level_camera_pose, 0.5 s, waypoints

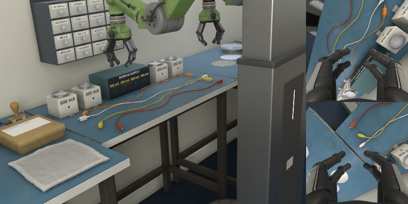R 239 316 1652, 0 100 0, -99 0 -11, 44, tips 18 -35 147, 18 24 147, -18 24 147, -18 -24 147. L -143 318 1367, 0 100 1, -96 0 26, 44, tips 18 35 147, 18 -25 147, -18 -25 147, -18 25 147. Base. Camera 1248, -2 34 94, 100 7 0
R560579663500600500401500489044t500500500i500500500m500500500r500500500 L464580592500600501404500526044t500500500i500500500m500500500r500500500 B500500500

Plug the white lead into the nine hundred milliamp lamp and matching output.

R555590661500600500405500531023t500512499i500495499m500495499r500505499 L452588579500600500421500439020t500486500i500505500m500505500r500495500
